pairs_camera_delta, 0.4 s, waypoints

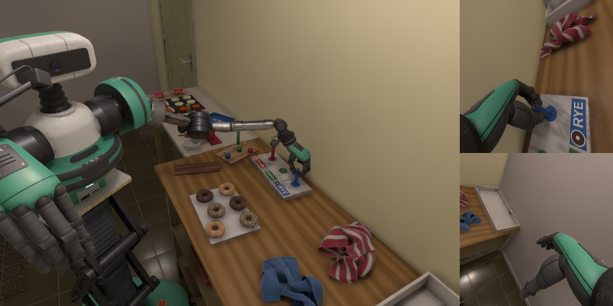R -233 106 390, 0 84 55, 85 29 -44, 96, tips 15 -12 123, 21 106 124, 4 106 125, -13 107 122, -28 104 102. L 288 83 1239, 0 82 57, -87 -28 41, 13, tips 16 -32 124, 24 -60 125, 6 -59 125, -10 -41 57, -22 -41 51. Base. Camera 841, 0 -83 -55

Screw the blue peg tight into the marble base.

R: position x=-1 y=+0 z=+0 rotation rx=+0.1 ry=-0.1 rz=+0.1 | L: position x=-1 y=+1 z=-2 rotation rx=+0.1 ry=-35.6 rz=-24.0 grip=+4 thumb thumb_x=+0 thumb_y=+1 thumb_z=+0 index index_x=+0 index_y=-1 index_z=+0 middle middle_x=+0 middle_y=-4 middle_z=+0 ring ring_x=+0 ring_y=+0 ring_z=+3 little little_x=+0 little_y=+2 little_z=+2
